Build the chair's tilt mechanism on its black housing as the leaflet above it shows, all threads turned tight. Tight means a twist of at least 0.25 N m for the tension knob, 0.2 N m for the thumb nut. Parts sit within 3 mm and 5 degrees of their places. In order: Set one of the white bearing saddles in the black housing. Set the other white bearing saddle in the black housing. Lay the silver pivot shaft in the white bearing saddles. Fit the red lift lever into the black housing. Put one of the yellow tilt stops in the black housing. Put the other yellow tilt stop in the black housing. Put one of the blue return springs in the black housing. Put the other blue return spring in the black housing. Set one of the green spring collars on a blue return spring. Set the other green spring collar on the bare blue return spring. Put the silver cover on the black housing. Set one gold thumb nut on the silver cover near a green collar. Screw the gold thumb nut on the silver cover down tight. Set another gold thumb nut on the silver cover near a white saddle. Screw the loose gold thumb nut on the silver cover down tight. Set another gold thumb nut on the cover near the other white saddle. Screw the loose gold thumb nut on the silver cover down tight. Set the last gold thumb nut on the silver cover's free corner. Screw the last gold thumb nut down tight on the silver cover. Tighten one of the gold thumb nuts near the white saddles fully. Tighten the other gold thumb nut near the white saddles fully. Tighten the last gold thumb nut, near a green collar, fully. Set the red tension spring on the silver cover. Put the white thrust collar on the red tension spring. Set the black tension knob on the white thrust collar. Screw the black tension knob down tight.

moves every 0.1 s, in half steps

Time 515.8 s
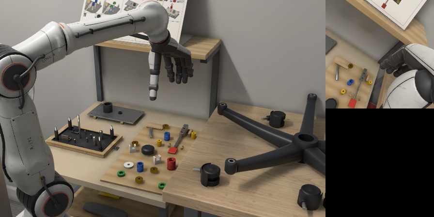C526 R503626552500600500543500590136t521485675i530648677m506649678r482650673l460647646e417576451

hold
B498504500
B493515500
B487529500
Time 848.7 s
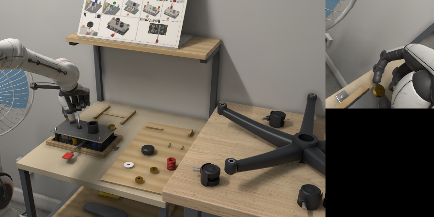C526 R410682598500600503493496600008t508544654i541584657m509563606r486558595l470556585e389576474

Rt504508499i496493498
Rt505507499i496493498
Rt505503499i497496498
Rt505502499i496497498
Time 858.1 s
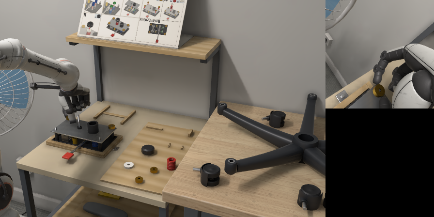C526 R410682598500600503493497600010t510543654i538586657m509563606r486558595l470556585e389576474

Rt513494500i489505500
Rt513496500i489503500
Rt499501500i501500500
Rt502501500i497503500m500499500r500499499
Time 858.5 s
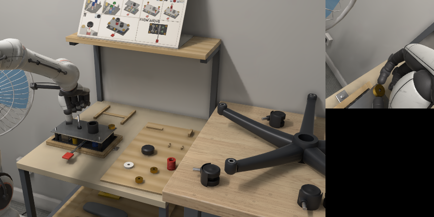C526 R410682598500600503493496600015t519540654i530590657m509563606r486558595l470556585e389576474

Rt503501500l500499500
Rt505501500
Rt502497500i497504499
Ri498504500
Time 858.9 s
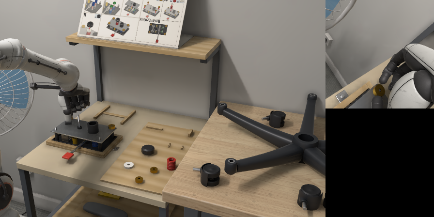C526 R410682598500600504493496600018t524539654i525594656m509562606r486557594l470555585e389576474

hold
hold
hold
R500484497
R500468497t500498500i500501500
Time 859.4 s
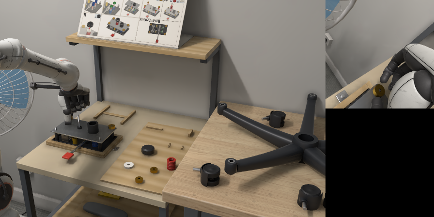C526 R410681598500600503493497600021t524537654i524596657m509562606r486557594l470555585e389576473

R501456498t500497500i500503500
R505450494
R529442473500498500500
R558440449500496500500
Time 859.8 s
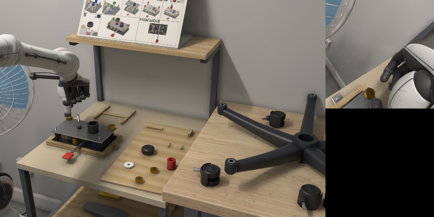C526 R412671596500600504493496600025t524535654i524599657m509562606r486557594l470555585e387575468

R579460431500494500500
R591486420499492502500
R594508417499492502500
R597516417498492499500
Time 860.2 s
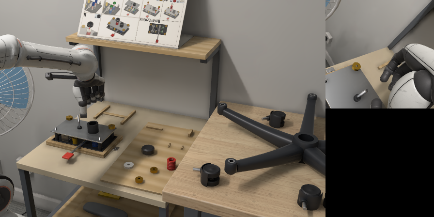C526 R431666580499600505488495599025t524535654i524599657m509562606r486557594l470555585e386575462

R597520417497490500500
R592520419497490500500
R597520417497490500500
R595518416497490500500
